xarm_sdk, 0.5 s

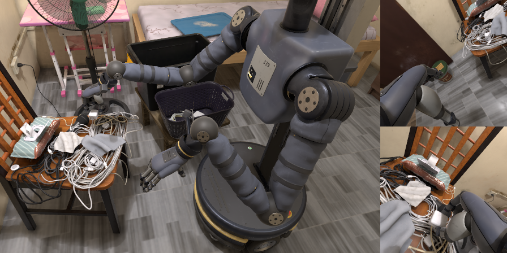R 668 -286 569, 6 9 -99, 95 -32 3, 17, tips 15 25 125, 14 68 126, 7 45 62, -10 43 56, -22 41 51. L 456 160 645, 0 0 -100, -100 0 0, 96, tips 15 12 123, 21 -106 124, 4 -106 125, -13 -107 122, -28 -104 102. Camera 540 626 1317, -23 -69 -69, -96 26 6
right.set_servo_cartesian([667.9, -286.0, 568.6, 178.3, -6.2, 71.3])
right.set_gripper_position(148)
right.move_thumb(14.8, 24.8, 125.2)
right.move_index(14.4, 67.9, 126.3)
right.move_middle(6.6, 45.2, 62.4)
right.move_ring(-10.1, 43.1, 55.9)
right.move_little(-21.8, 41.4, 51.2)
left.set_servo_cartesian([455.7, 160.2, 645.3, 180.0, 0.0, -90.0])
left.set_gripper_position(850)
left.move_thumb(15.1, 12.0, 123.1)
left.move_index(21.1, -105.7, 124.2)
left.move_middle(4.0, -106.2, 125.3)
left.move_ring(-12.5, -106.9, 121.5)
left.move_little(-28.2, -104.4, 102.2)

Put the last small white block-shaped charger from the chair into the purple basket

right.set_servo_cartesian([644.2, -296.7, 569.4, 178.8, -6.0, 75.3])
right.set_gripper_position(14)
right.move_thumb(16.7, 46.6, 119.3)
right.move_index(18.2, 45.9, 119.6)
right.move_middle(6.6, 44.4, 62.9)
right.move_ring(-10.2, 43.5, 55.6)
right.move_little(-21.2, 40.9, 51.5)
left.set_servo_cartesian([455.6, 160.4, 645.5, 180.0, 0.0, -90.0])
